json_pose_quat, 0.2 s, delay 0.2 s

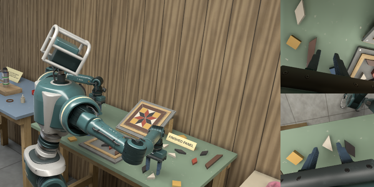R 387 -334 46, 0 1 -100, -40 92 1, 51. L 378 340 97, 0 0 -100, 35 -94 0, 36. Base. Camera -456 -1486 923, 51 80 -32, 86 -51 8
{"right": {"position": [0.387, -0.334, 0.046], "rotation": [0.000, -0.206, 0.979, 0.003], "gripper": 0.051}, "left": {"position": [0.378, 0.340, 0.097], "rotation": [0.001, 0.984, 0.176, 0.000], "gripper": 0.036}, "base": [0.000, 0.000, 0.000]}

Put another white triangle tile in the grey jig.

{"right": {"position": [0.388, -0.335, 0.036], "rotation": [0.000, -0.205, 0.979, -0.002], "gripper": 0.041}}
